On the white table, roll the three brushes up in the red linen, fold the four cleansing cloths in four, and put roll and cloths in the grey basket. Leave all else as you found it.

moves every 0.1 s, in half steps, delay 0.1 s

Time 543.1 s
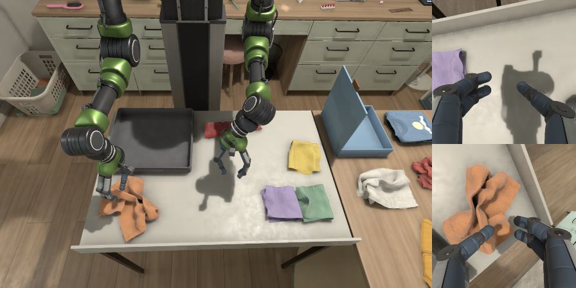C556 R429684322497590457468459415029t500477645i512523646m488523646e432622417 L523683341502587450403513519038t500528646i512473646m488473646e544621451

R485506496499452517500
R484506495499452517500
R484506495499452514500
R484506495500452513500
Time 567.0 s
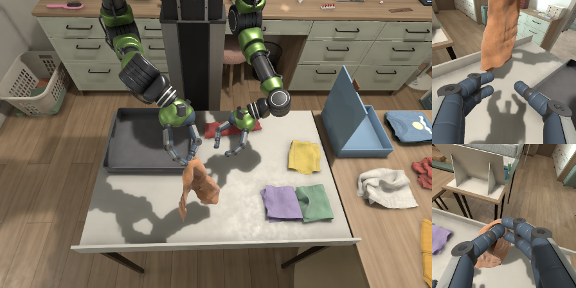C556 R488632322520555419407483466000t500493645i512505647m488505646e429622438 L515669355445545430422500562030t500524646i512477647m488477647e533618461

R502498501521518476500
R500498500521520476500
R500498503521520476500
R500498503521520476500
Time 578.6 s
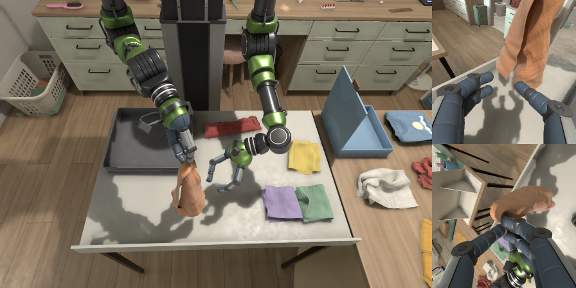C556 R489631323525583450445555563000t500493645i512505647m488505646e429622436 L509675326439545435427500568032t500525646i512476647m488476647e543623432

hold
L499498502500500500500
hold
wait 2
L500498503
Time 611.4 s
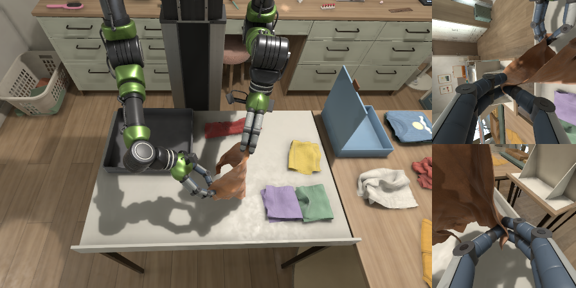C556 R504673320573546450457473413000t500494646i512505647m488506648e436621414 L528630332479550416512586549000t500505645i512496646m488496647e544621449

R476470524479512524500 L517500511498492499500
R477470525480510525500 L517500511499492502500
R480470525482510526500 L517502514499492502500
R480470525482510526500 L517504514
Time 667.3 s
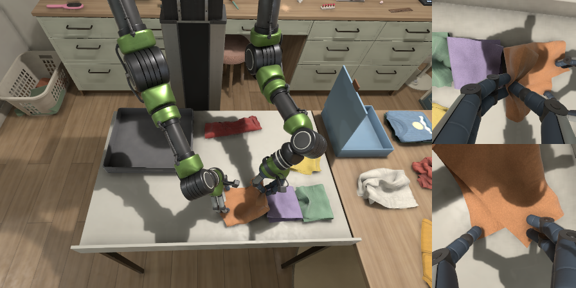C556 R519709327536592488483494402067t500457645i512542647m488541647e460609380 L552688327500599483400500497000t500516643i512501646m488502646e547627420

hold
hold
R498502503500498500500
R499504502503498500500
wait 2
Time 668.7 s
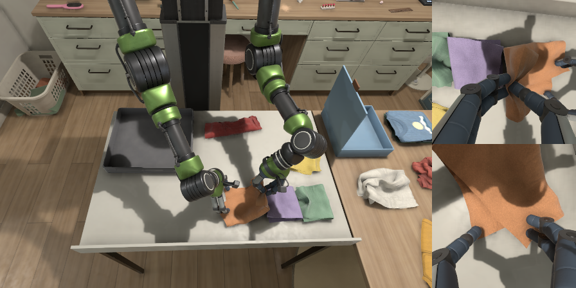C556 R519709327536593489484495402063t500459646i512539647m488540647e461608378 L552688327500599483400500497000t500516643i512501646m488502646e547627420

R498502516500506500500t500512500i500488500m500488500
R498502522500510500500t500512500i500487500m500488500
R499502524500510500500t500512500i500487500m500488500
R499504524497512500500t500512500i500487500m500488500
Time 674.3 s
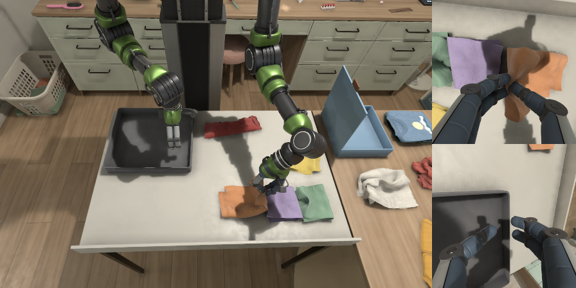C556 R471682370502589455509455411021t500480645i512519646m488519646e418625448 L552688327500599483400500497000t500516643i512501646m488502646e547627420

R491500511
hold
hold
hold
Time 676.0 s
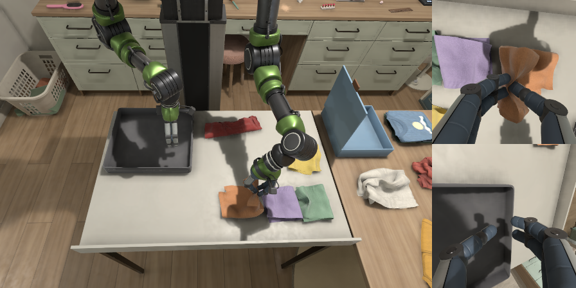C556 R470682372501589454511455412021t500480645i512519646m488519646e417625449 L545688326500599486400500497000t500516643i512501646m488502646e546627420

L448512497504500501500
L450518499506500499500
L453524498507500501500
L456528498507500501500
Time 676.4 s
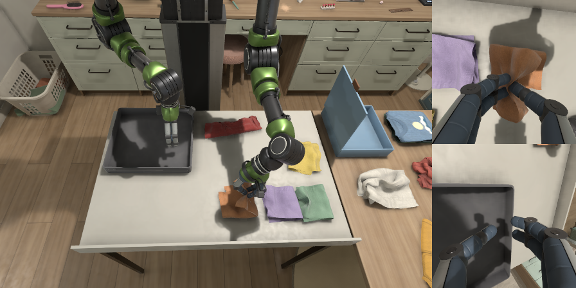C556 R470682372501589454511455412021t500480645i512519646m488519646e417625449 L536691325501599489400500497000t500516643i512501646m488502646e545627418

L457530496506500502500
L458532498507500501500
L461536497507500501500
L467540497510500500500
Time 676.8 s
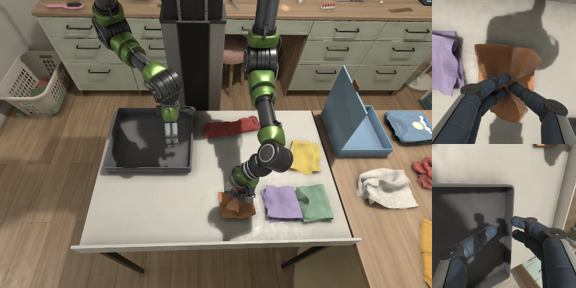C556 R470682372501589454511455412021t500480645i512519646m488519646e417625449 L529696325500600493400500497000t500516643i512501646m488502646e544627415

L474544497510500500500
L481544498
L489542501507500501500
L493534502
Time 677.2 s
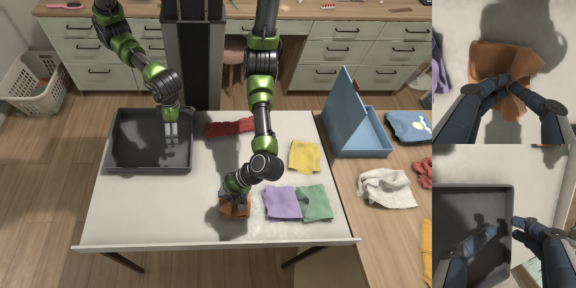C556 R470682371501589454511455412021t500480645i512519646m488519646e417625449 L525703324500600498400500497000t500516643i512501646m488502646e543625410

L496524502
L499514502
hold
hold
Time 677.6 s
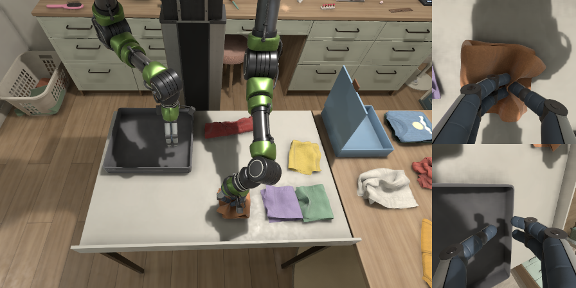C556 R470682372501589454511455412021t500480645i512519646m488519646e417625449 L524707324500600500400500497000t500516643i512501646m488502646e543625407

hold
hold
L500504503
hold
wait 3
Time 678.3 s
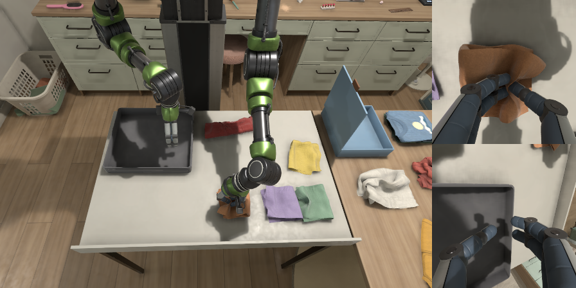C556 R470682372501589454511455412021t500480645i512519646m488519646e417625449 L524708324500600500400500497000t500516643i512501646m488502646e543625407

Li500510495
Lt500495498i500501497m500501498
L503498502t500505501i500484500m500484501
Lt500512502i500475501m500478501
Lt500514503i500477501m500479501
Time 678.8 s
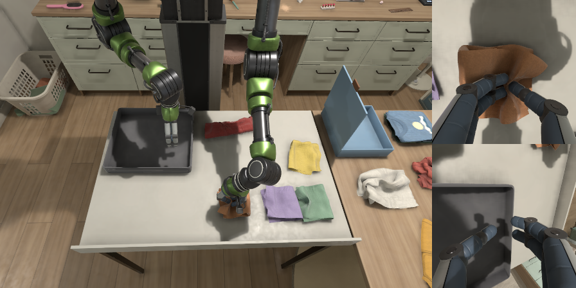C556 R470682372501589454511455412021t500480645i512519646m488519646e417625449 L525708324500600500400500497005t500517643i512495645m488495646e543625407

Lt500509502i500483501m500482501
hold
hold
L499500502
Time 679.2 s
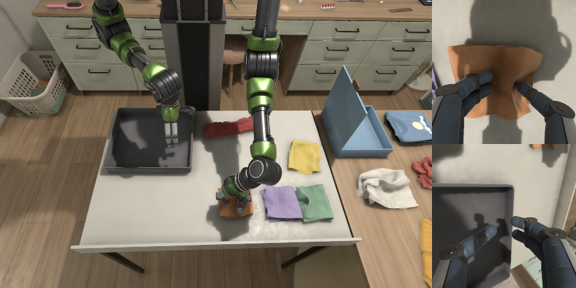C556 R470682372501589454511455412021t500480645i512519646m488519646e417625449 L525708324500600500400500497037t500528646i512474647m488474647e543625407

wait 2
L502500501
L503500502
L504502501
L506502502
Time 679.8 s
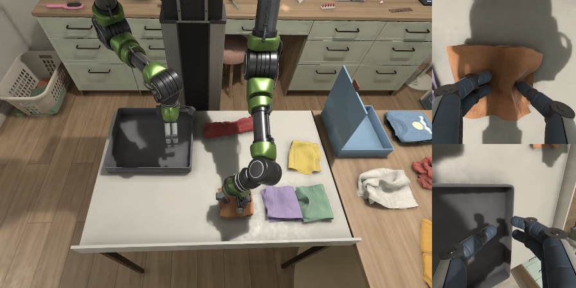C556 R470682372501589454511455412021t500480645i512519646m488519646e417625449 L525708324500600500400500497038t500528646i512473647m488473647e543625407

L506502502
L506502502
L503504502
L503504502
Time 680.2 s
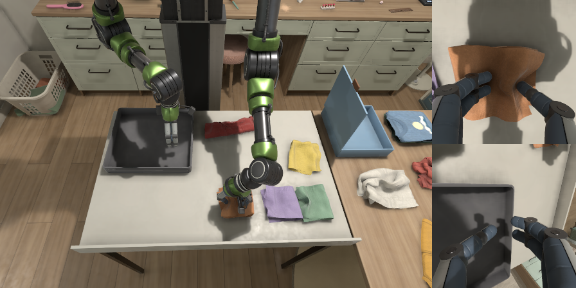C556 R470682372501589454511455412021t500480645i512519646m488519646e417625449 L526709324500600500400500497038t500528646i512473647m488473647e543625407

L504504501
hold
L503504502
L503502502
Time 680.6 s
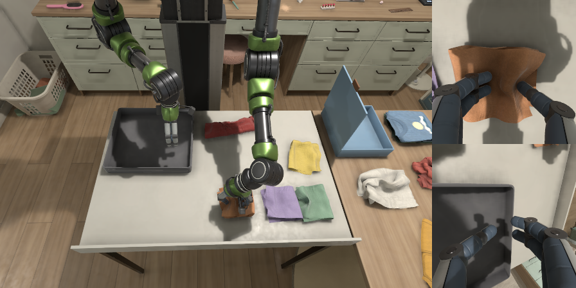C556 R470682372501589454511455412021t500480645i512519646m488519646e417625449 L527709324500600500400500497038t500529646i512474647m488474647e543624406

Li500499500m500499500
hold
Lt500499500
Lt500499499
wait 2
L500492503i500498500
L500482503m500498500
L500468503
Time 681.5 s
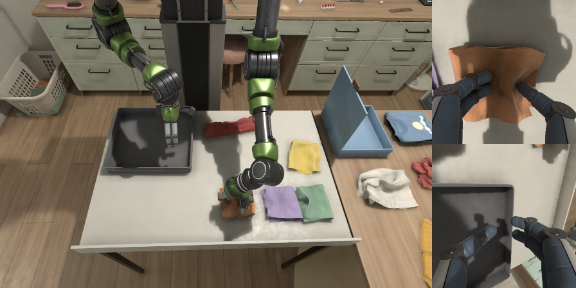C556 R470682371501589454511455412021t500480645i512519646m488519646e417625449 L527708324500600500400500497038t500528645i512472647m488473647e543625407

L502458504i500501500m500499500
L505450504t500500501i500501500m500501500
L508450506497500500500
L514450508496500499500
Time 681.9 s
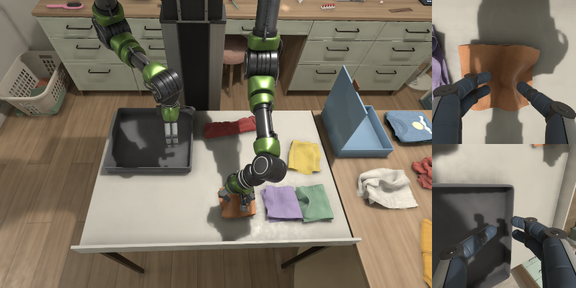C556 R470682372501589454511455412021t500480645i512519646m488519646e417625449 L527701324500600499400500497038t500528646i512473647m488473647e543625410

L518454512494500501500
L521456512493500499500
L520462513493500499500
L517470511
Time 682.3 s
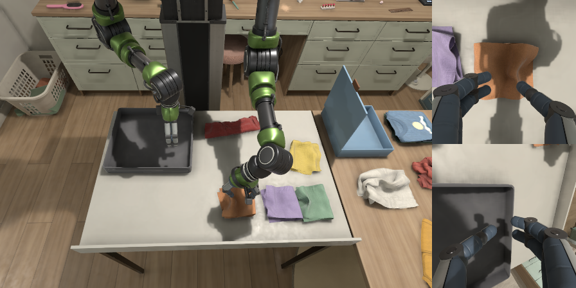C556 R470682372501589455511455412021t500480645i512519646m488519646e417625449 L530695326500600496400500497038t500528646i512473647m488473647e544626413

L513478510496500499500
L508488506
hold
hold
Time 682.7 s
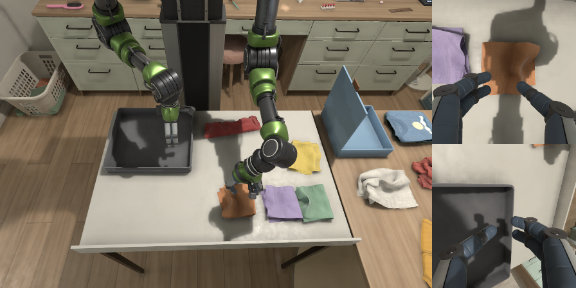C556 R470682372501589454511455412021t500480645i512519646m488519646e417625449 L532691327501600494400500497038t500528646i512473647m488473647e544627417

hold
R511500512t500495500i500505500m500504500 L512496502t500503500i500497500m500497500
R525500520502498501500t500486500i500513500m500513500 L524494501497500500500
R545500533t500479500i500521500m500521500 L540492501
R559500539503498502500t500474500i500526500m500526500 L550492501494500501500
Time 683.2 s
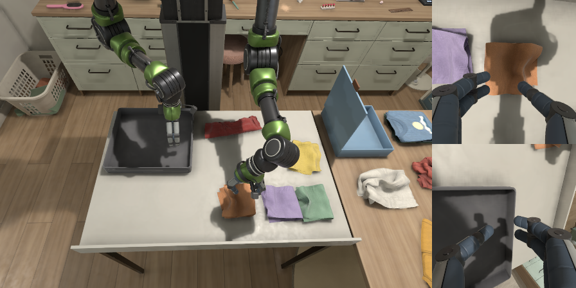C556 R472682373501589455511455411037t500472645i512526646m488526647e417625448 L534691327500600493400500497042t500530646i512471647m488471647e544627417

R566502545504498501500t500478500i500523500m500522500 L557494499
R570504548506498502500 L557494499
R570506548507496501500i500507500 L555496498497500500500
R570506548507496501500 L552496498
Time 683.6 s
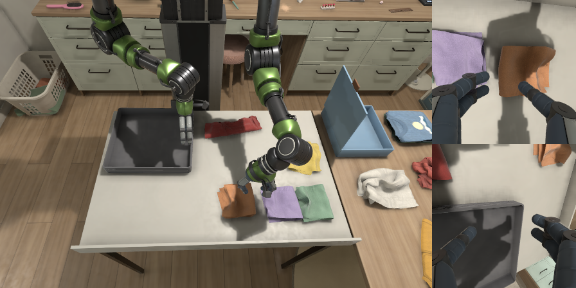C556 R484683381500590457513457410086t500447645i512551647m488551647e417626441 L544690327500600491400500497043t500531646i512470647m488470647e546627417

R570508548510496500500 L550496499
R570508548510498500500m500501500 L545498498
R570510548510498500500 L542498498
R568510546508498499500 L540500498
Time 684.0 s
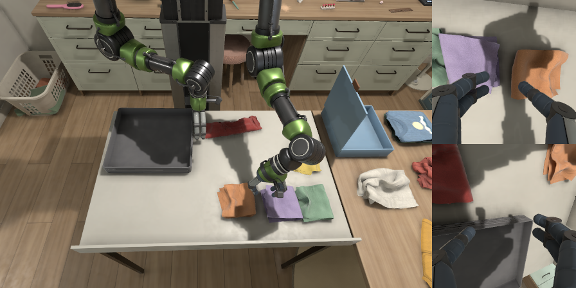C556 R494684388500592461515461409088t500447645i512552647m488551647e421627437 L551690326500599490400499497043t500531646i512470647m488470647e547627416

R568512546510496497500 L535500497
R568514546514496496500 L532502498
R566516545515496494500 L530504498503502500500
R568520544516496492500 L528508497
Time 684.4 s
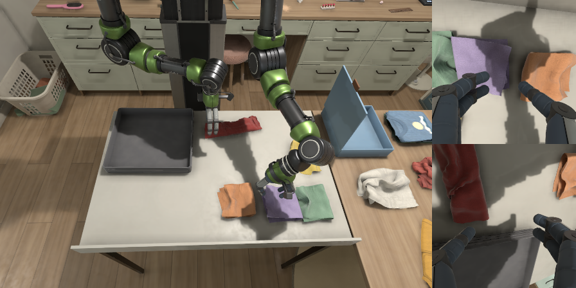C556 R506687395502594466516467407088t500447645i512552647m488552647e427628432 L557690325500600490400499497043t500531646i512470647m488470647e549626414

R566524542518496494500 L527508496506500499500
R563528543519496495500 L524512496
R563532540521498496500 L521512496506500499500
R560536540522498497500 L518518497506500499500
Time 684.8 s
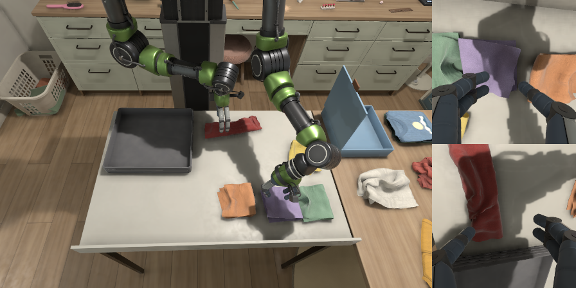C556 R516691402505597476517475405088t500447645i512552647m488552647e434628429 L562692324500600493400500497043t500531646i512470647m488470647e551625410

R552542534524498499500 L514522496507500501500
R543544526524498501500 L510526497507500501500
R529540518522498505500 L506524499506500499500
R520530513518500504500 L503518500504500498500
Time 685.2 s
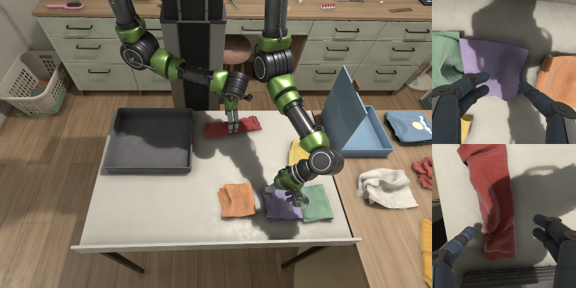C556 R525698407505599489518488402088t500447645i512552647m488552647e444628426 L564696324499600497400499497043t500531646i512470647m488470647e553624406

R511518509510500503500 L500510500
hold
hold
L499498502500500500500
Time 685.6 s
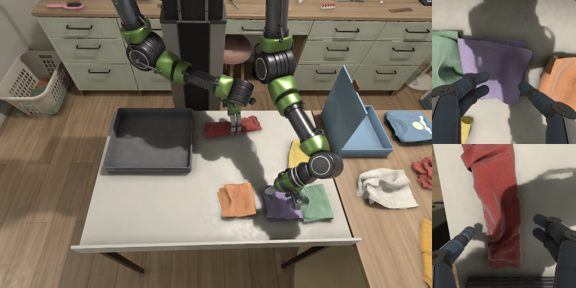C556 R527701409503600495518494402088t500447645i512552647m488552647e449627424 L565698324500600498400500497043t500531646i512470647m488470647e553623404

hold
hold
hold
R499504502
R499510502502500501500
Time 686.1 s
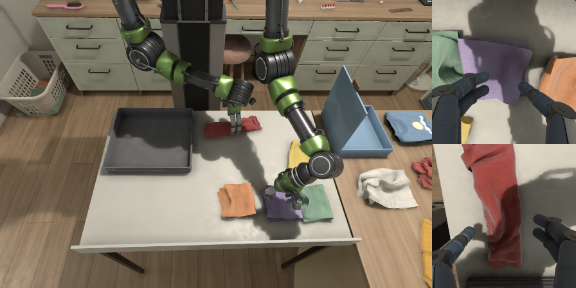C556 R527701409503600495518494402088t500447645i512552647m488552647e449627423 L565698324500600498400500497043t500531646i512470647m488470647e553623404

R499518502503500502500
R502522501506500502500
R502526501
R503526500504500501500
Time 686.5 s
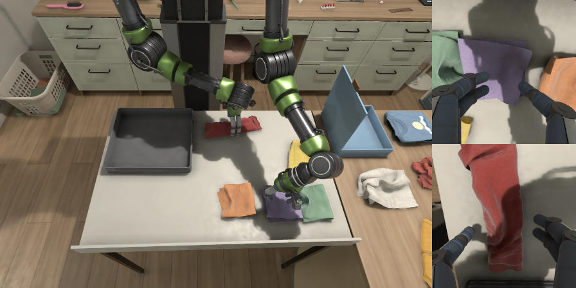C556 R527704409502600497518497402088t500447645i512552647m488552647e451626423 L565698324500600498400500497043t500531646i512470647m488470647e553623404

R503526500503500502500
R502524501505500504500
R502518501
R500512500
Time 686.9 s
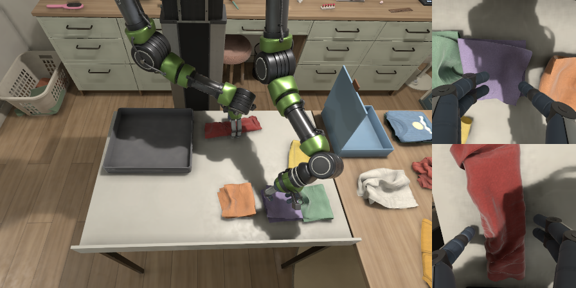C556 R528709409500600500518500402088t500447645i512552647m488552647e455625421 L565698324500600498400500497043t500531646i512470647m488470647e553623404

R499508502
hold
hold
hold
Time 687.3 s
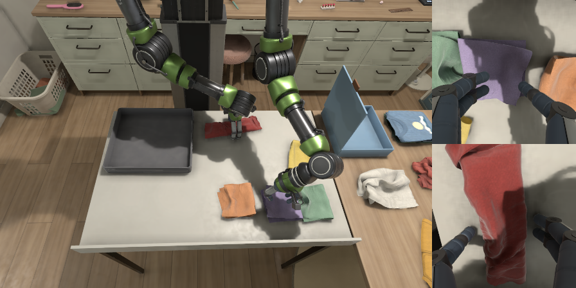C556 R528710409500600500518500402088t500447645i512552647m488552647e455625421 L565698324500600498400500497043t500531646i512470647m488470647e553623404

hold
hold
R497498500
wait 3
Rt500504500i500496500m500496500
Rt500505500i500495500
Rt500505500m500495500
Rt500505500i500495500m500495500
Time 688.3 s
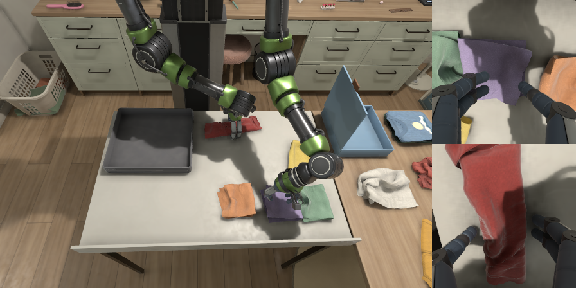C556 R528710408500600500518500402080t500451645i512548647m488548647e455625421 L565698324500600498400500497043t500531646i512470647m488470647e553623404

Rt500505500i500495500m500495500
Rt500505500i500495500m500495500
Rt500505500i500495500m500495500
Rt500505500i500495500m500495500
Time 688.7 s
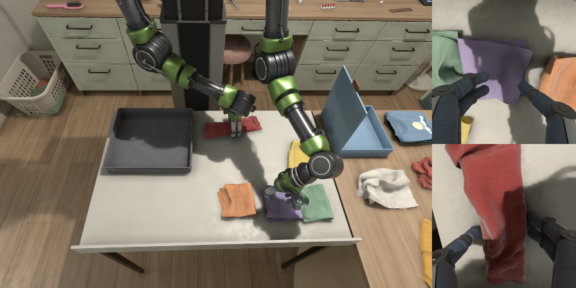C556 R528710408500600500518500402070t500456645i512543647m488543647e455625421 L565698324500600498400500497043t500531646i512470647m488470647e553623404

Rt500505500i500495500m500495500
Rt500505500i500495500m500495500
Rt500505500i500495500m500495500
Rt500505500i500495500m500495500
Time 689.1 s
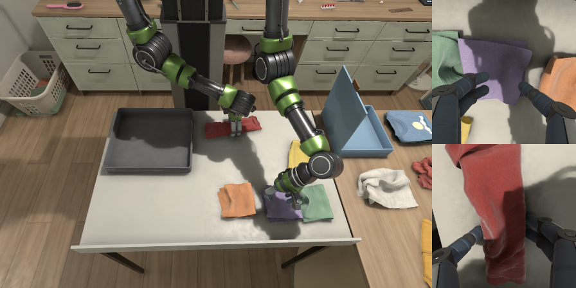C556 R528710408500600500518500402058t500462645i512537647m488537647e455625421 L565698324500600498400500497043t500531646i512470647m488470647e553623404

Rt500505500i500495500m500495500
Rt500505500i500495500m500495500
Rt500505500i500495500m500495500
Rt500505500i500495500m500495500
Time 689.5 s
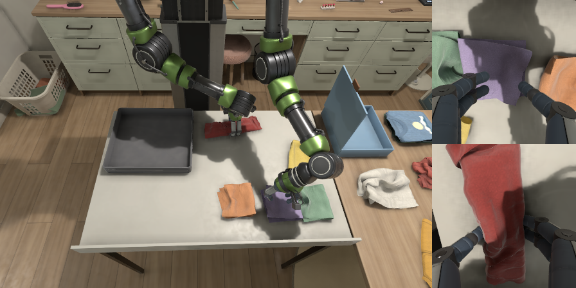C556 R528710408500600500518500402050t500466646i512533647m488533647e455625421 L565698324500600498400500497043t500531646i512470647m488470647e553623404

Rt500505500i500495500m500494500
Rt500506500i500494500
Rm500494500
Rt500506500i500494500m500494500
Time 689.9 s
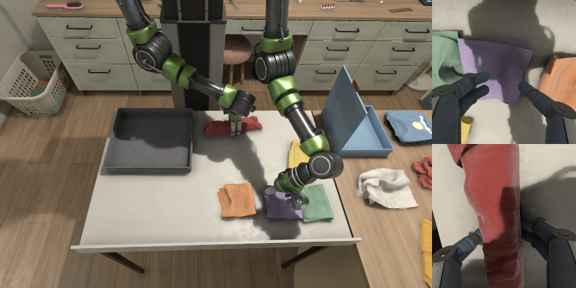C556 R528710408500600500518500402042t500470646i512529647m488529647e455625421 L565698324500600498400500497043t500531646i512470647m488470647e553623404

Rt500506500i500494500m500494500
Rt500506500i500494500m500494500
Rt500506499i500494499m500493499
Rt500507499i500493499m500493499
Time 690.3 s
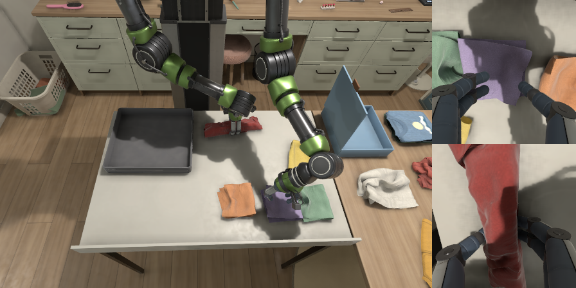C556 R528710408500600500518500402030t500476646i512523647m488523647e455625421 L565698324500600498400500497043t500531646i512470647m488470647e553623404

Rt500506499i500493499m500493499
Rt500505500m500494500
Rt500505500i500494500m500494500
Rt500505500i500495500m500494500
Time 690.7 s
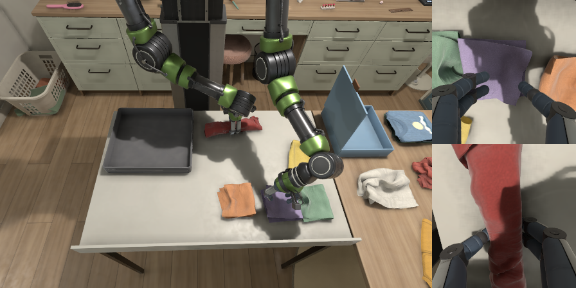C556 R528710408500600500518500402019t500481646i512518647m488517647e455625421 L565698324500600498400500497043t500531646i512470647m488470647e553623404

Rt500506500i500494500m500493500
Rt500502499i500493499m500492499
Ri500492499m500491499
Ri500497499m500490498
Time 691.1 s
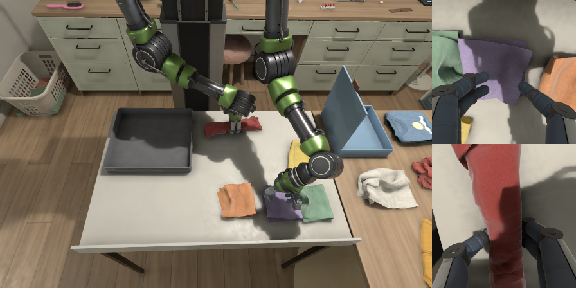C556 R528709408500600500518500402018t500481647i512516648m488515648e455625421 L565698324500600498400500497043t500531646i512470647m488470647e553623404

Rt500503499m500491498
Rt500503499i500496499m500495498
Rt500507498i500493498m500493497
Rt500510497i500491497m500491496
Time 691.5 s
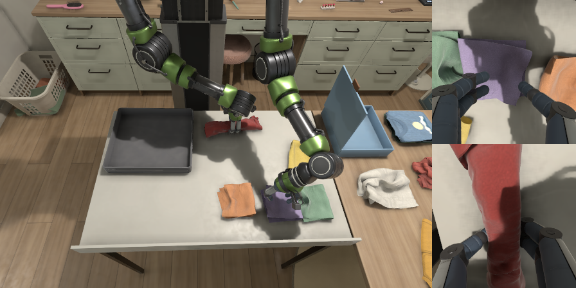C556 R528710408500600500518500402018t500479646i512515648m488513648e455625421 L565698324500600498400500497043t500531646i512470647m488470647e553623404

Rt500512496i500490497m500489496
hold
Ri500491497
hold
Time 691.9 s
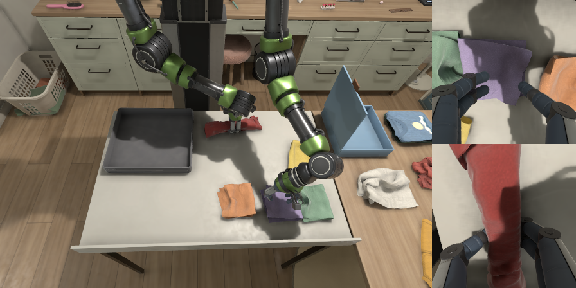C556 R528710408500600500518500402016t500480646i512514648m488512648e455625421 L565698324500600498400500497043t500531646i512470647m488470647e553623404

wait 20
R496490502
R494480501498500499500
R491468498496500499500
R489458494493500499500
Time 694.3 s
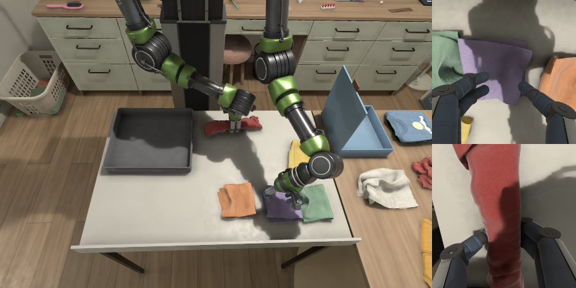C556 R528708408500600500518500402016t500480646i512514648m488512648e455625421 L565698324500600498400500497043t500531646i512470647m488470647e553623404

R486452492490500500500
R485450490488500498500
R480452489487498497500
R479454488484498498500
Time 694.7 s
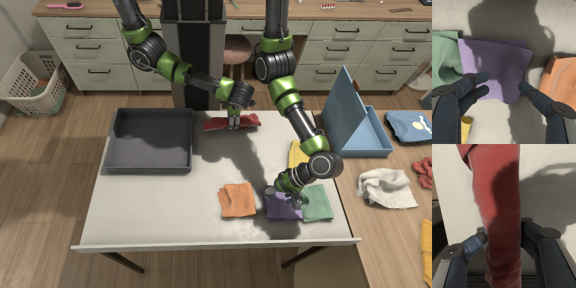C556 R526701407501600494518494402016t500480646i512514648m488512648e450626423 L565698324500600498400500497043t500531646i512470647m488470647e553623404

R474458487482496496500
R474458484478496495500
R470462484477496494500
R469464481475496496500
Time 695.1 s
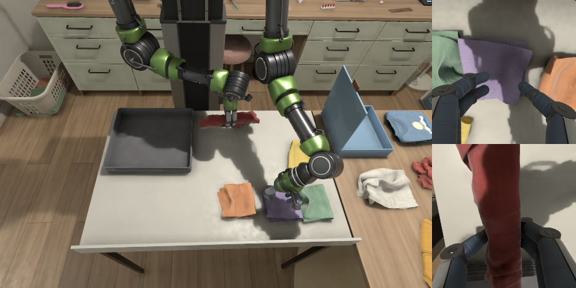C556 R522693403504598483520482404015t500480646i512514647m488512648e442628426 L565698324500600498400500497043t500531646i512470647m488470647e553623404

R471468482475496496500
R472472483478496495500
R477478487481496495500
R482484491485496496500
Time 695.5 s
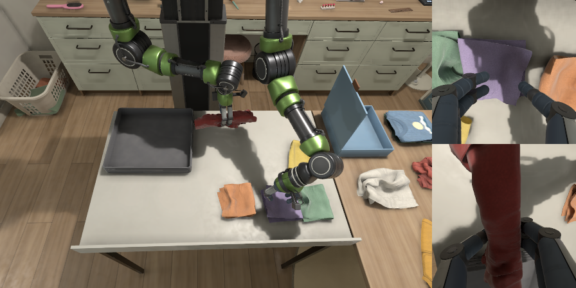C556 R518689400507596472522471407015t500480646i512514647m488512648e437628428 L565698324500600498400500497043t500531646i512470647m488470647e553623404

R488492496491498498500
hold
hold
R499498502
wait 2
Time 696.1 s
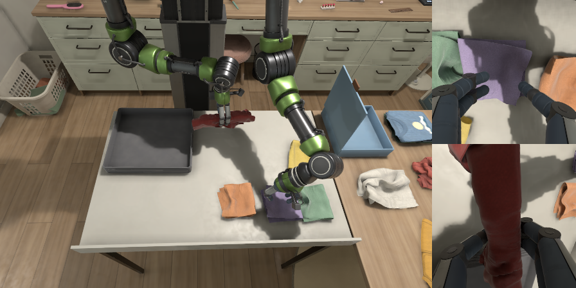C556 R516687399508594467522466409015t500480646i512514647m488512648e434628429 L565698324500600498400500497043t500531646i512470647m488470647e553623404

R488494498496498499500
R474490494491494495500
R457482489487488494500
R443478485483484492500
R437474483481482492500 L496498502
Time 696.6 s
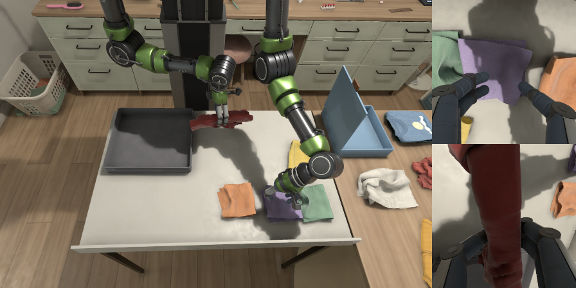C556 R513686398511593464524462411015t500480646i512514647m488512648e430628431 L565698324500600498400500497043t500531646i512470647m488470647e553623404

R432476482481480492500
R432478482482478494500
R431480484485476496500
R430484488487476497500
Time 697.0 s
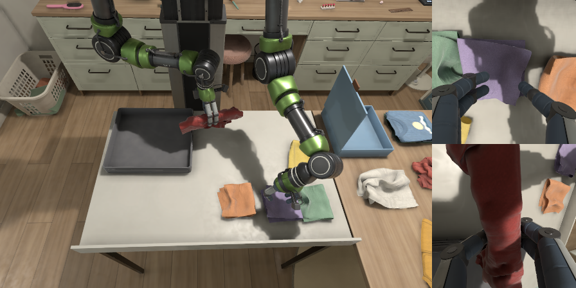C556 R503682395519588456532452418015t500480646i512513647m488511648e418627435 L565698324500600498400500497043t500531646i512470647m488470647e553623404

R429486490490474500500
R428492491493472502500
R427496493496470505500
R430498495501468506500
